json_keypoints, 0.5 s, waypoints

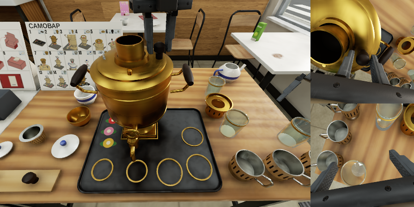R 380 -433 142, -24 44 -87, 87 49 1, 110. L 434 -10 307, 0 0 -100, 29 -96 0, 34. Base. Head 0 46. Camera 121 0 441, 69 0 -72, 0 -100 0
{"right": {"points": [409.1, -485.6, 246.1, 323.6, -465.1, 141.9, 436.2, -401.0, 142.6]}, "left": {"points": [433.1, -10.0, 427.4, 441.4, -35.4, 307.4, 425.8, 15.8, 307.4]}, "base": [0.0, 0.0, 0.000], "head": [-0.001, 0.804]}

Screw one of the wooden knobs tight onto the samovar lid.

{"right": {"points": [409.4, -486.1, 246.5, 323.8, -465.7, 142.2, 436.7, -401.5, 143.0]}, "left": {"points": [434.1, -9.3, 428.1, 460.0, -13.4, 308.0, 407.0, -5.8, 308.2]}, "base": [-0.1, 0.0, 0.000]}
